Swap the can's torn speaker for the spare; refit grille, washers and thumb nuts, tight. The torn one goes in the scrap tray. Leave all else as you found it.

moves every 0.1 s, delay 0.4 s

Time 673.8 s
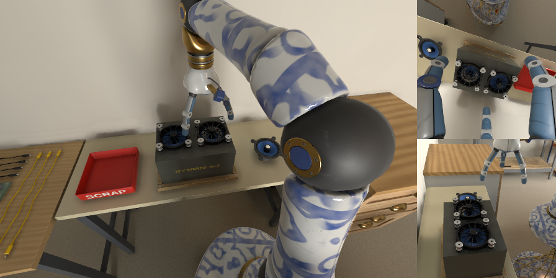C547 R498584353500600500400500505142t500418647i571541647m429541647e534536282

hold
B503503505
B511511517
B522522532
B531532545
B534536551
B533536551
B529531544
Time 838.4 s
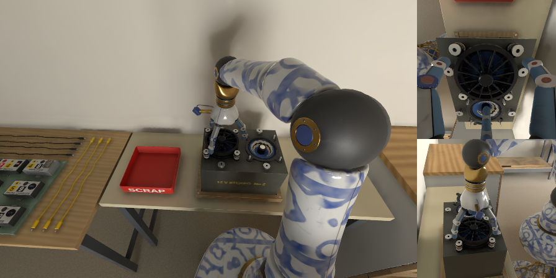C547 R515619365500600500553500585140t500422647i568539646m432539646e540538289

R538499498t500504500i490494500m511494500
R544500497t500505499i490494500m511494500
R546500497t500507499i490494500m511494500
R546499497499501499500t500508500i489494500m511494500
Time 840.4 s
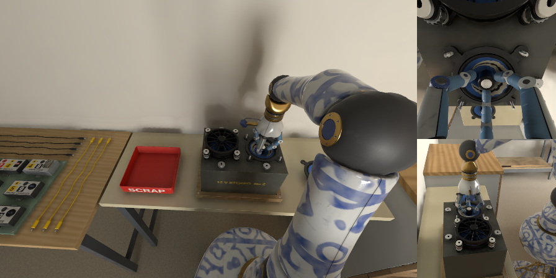C547 R555631363500600500555500583037t500471646i522513645m478513645e549538287

Rt500505500i496498500m503498500
R500500500m505497500
Rt500505500i496497500m504498500
Rt500505500i496498500m504498500
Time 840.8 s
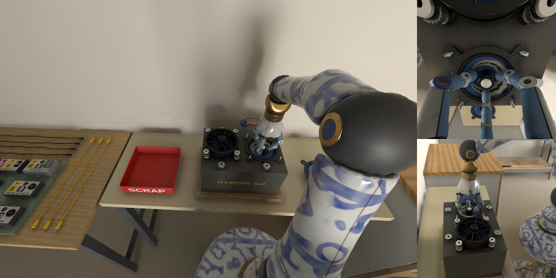C547 R555631363500600500555500583041t500471647i525514646m475514646e549538287

Rt500505500i496498500m504498500
Rt500499500i496498500m504497500
Rt500506497i493496497m507496497
Rt500516492i481489489m519489489
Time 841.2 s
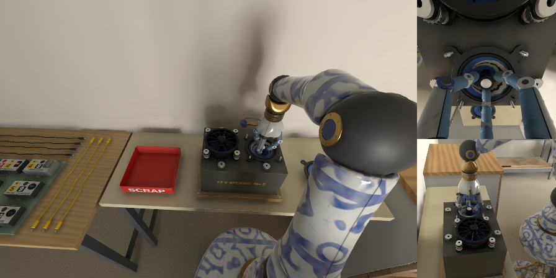C547 R555631363500600500555500583032t500476647i521512646m479512647e549538287

Rt500526486i471483479m529483479
Rt500527485i469482477m531482477
Rt500526486i470483478m530482478
R500497500i470483479
R500494500
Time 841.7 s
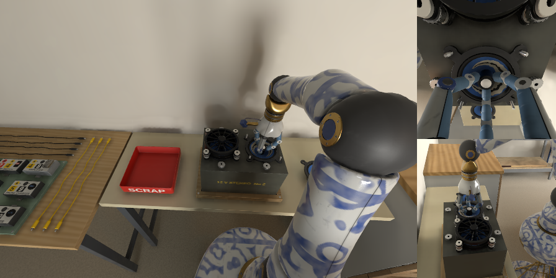C547 R555631363500600500555500583026t500478646i518510646m482511647e549538287

R500489500
R500483500
R500471500
R500458499
R499449499
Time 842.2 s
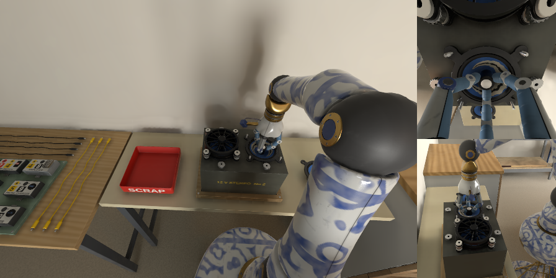C547 R555631363500600500555500583025t500479646i517510646m482511646e549538287

R497448499
R488456500
R476467501
R460481502
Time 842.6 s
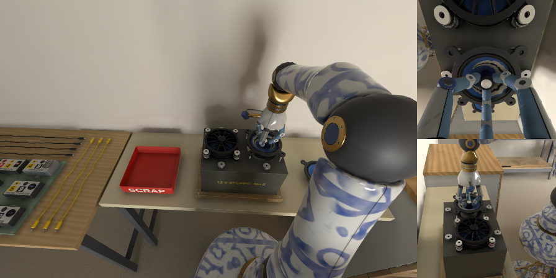C547 R555620363500600500555500583025t500479646i517510646m482511646e548537284

R447491502
R438496501
R433498501
R431499502
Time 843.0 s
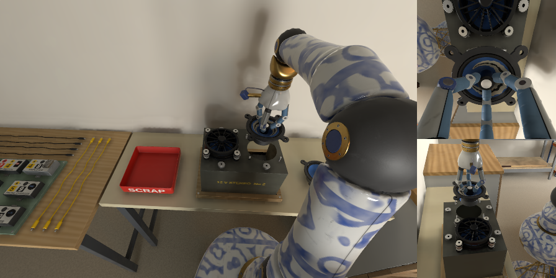C547 R549602363500600500555500583025t500479646i517510646m482511646e546536281

R431499502
R432499502e486509523
R431499502500501501500
R432501502
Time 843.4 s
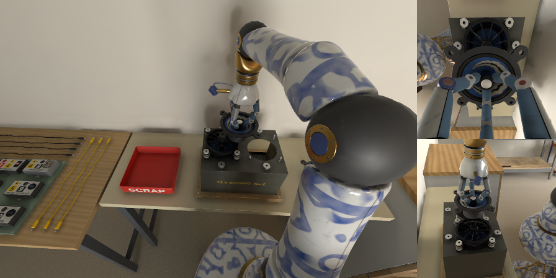C547 R525600364500600500555500583025t500479646i517510646m482511646e541536284

R431505502
R431515502
R432528502
R433541502
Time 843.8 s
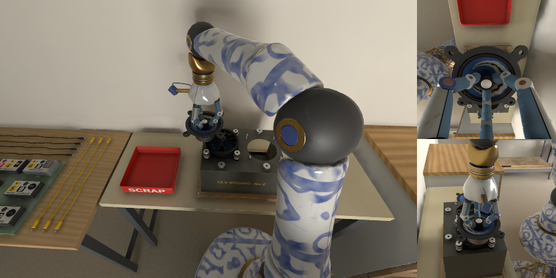C547 R499600365501600500555500583025t500479646i517510646m482511646e535540294

R436550502
R446555502500501501500
R459555502
R475551502
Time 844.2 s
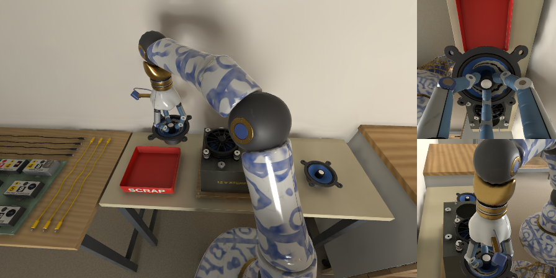C547 R466607366500600500556500583025t500479646i517510646m482511646e520550305

R487543502i471482479m529481478
R497530501
R501518501
R502507500
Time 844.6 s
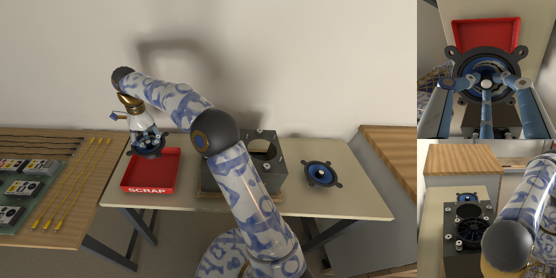C547 R445627366501600499557500582025t500479646i517510646m482511646e504565313

hold
hold
hold
hold
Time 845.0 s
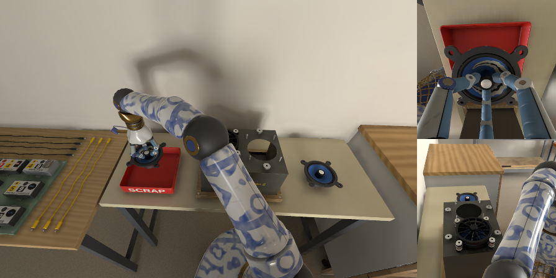C547 R439644366500600499557500582025t500479646i517510646m482510646e501569315

hold
R501497500
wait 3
R500501500
R500506500
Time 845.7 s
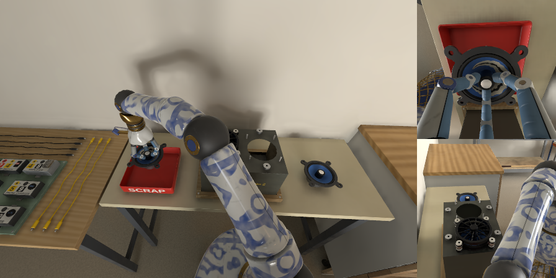C547 R439645367500600500557500582025t500479646i517510646m482510646e501569315

R501514500e501505505
R501520500e501506506
R501523500e499507505
R500523499e498507504
R500517499501499500500
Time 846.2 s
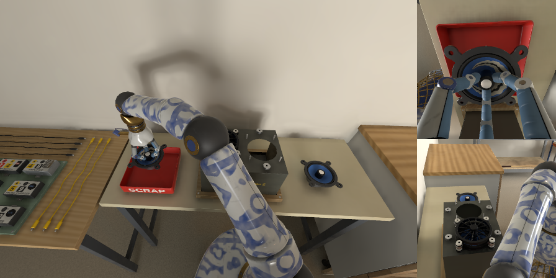C547 R439648367500600500557500582025t500479646i517510646m482510646e501570316

R500510499
R500505499500500500500
R500503500
hold
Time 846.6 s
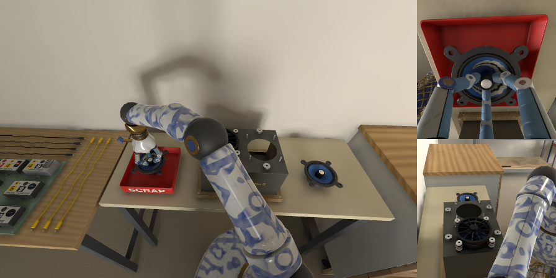C547 R440658367500600500557500582025t500479646i517510646m482510646e501573318

R501498500
hold
hold
R500499499t500513494i484490491m516489491
